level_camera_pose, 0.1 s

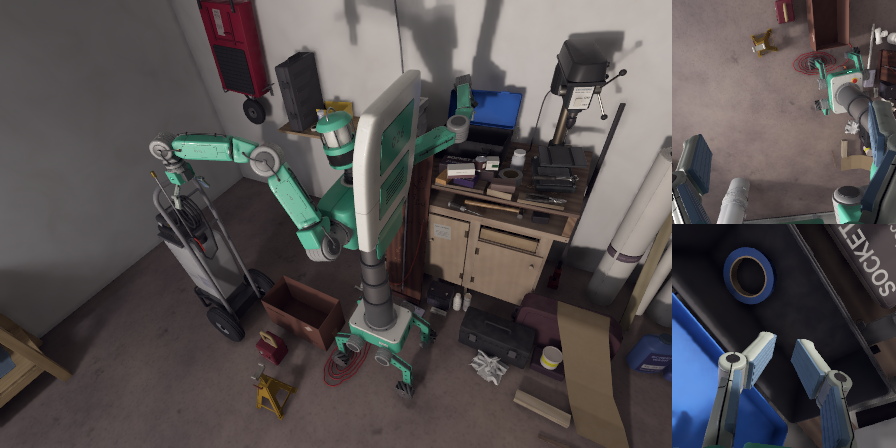R 597 928 1786, 22 98 2, -97 22 -9, 18. L -643 662 992, 0 100 0, 51 0 86, 116. Base. Camera 1332, -11 66 74, 99 16 0
R649732696522598502403522491018 L339665498500600500551500586116 B500500500

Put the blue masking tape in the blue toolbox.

R659740696525597504404526485035
